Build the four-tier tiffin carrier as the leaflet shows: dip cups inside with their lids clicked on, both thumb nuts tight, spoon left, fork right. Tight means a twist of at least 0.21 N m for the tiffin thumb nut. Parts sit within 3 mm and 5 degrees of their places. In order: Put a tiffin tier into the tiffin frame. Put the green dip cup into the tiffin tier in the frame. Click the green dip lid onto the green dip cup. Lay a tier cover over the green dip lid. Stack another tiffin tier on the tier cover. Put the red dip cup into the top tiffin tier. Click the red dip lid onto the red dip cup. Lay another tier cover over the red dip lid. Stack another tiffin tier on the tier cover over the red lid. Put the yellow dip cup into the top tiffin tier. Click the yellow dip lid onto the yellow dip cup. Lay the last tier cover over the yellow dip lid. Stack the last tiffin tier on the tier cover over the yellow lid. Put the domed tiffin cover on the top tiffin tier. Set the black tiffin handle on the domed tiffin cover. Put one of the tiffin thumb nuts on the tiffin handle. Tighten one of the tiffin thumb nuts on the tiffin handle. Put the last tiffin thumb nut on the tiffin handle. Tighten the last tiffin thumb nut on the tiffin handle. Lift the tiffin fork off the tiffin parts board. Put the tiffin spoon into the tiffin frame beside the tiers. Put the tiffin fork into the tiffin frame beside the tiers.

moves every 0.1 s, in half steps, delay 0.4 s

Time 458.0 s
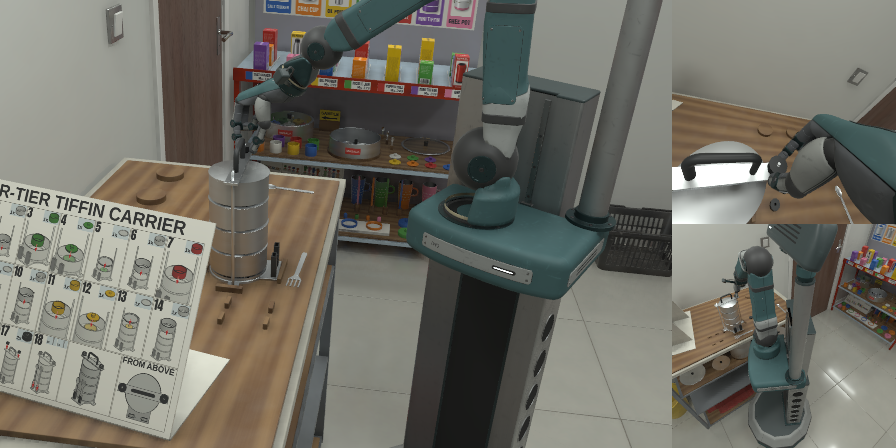C527 R460618568473592472428500570010t513529624i515564625m507543566e568524544

R496498501514484481500t502494500i500505500m500500502
R492496498531462462500t503496500i500503500m500500505
R489494496543446454500t503499500
R489494496546434457500m499500504
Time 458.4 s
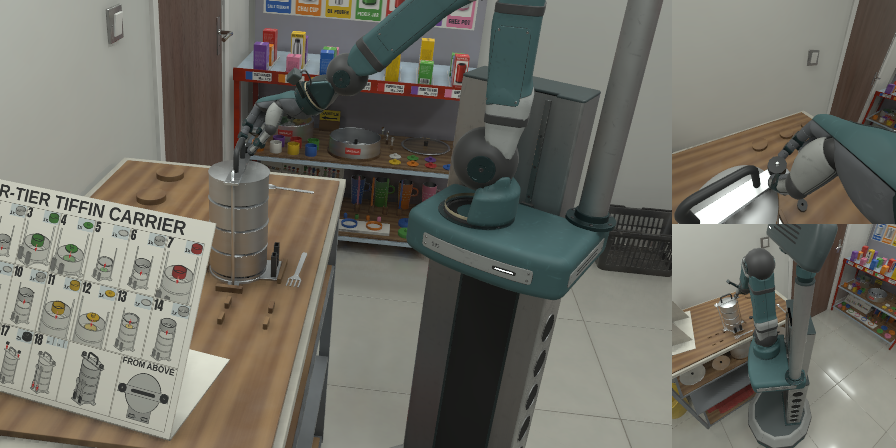C527 R460618568446577466447500584013t512527624i515567626m507543568e571524543

R489496494551426464500
R492498490553420472500
R496498489553420481500
R499498487554420489500t500504500i500494499
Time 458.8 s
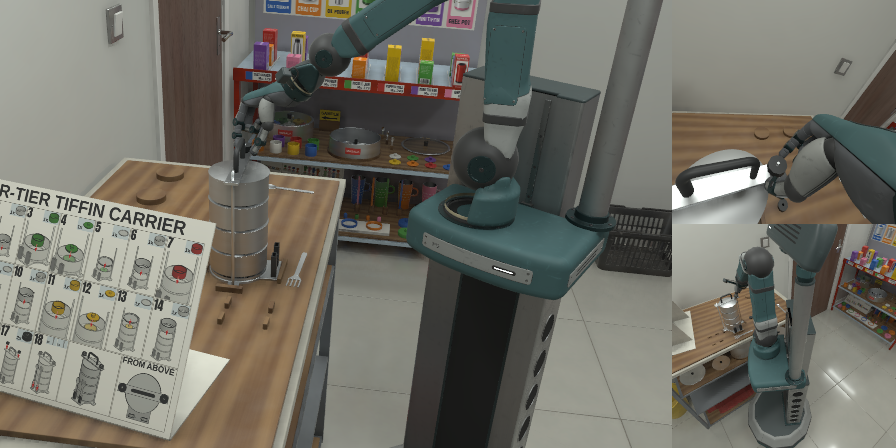C527 R459618568477594475424499565019t515523624i515571626m507543572e568524544

R501500488554424497500
R503502488549434502500t500504500
R502502492532460503500t500504500i500501500
hold
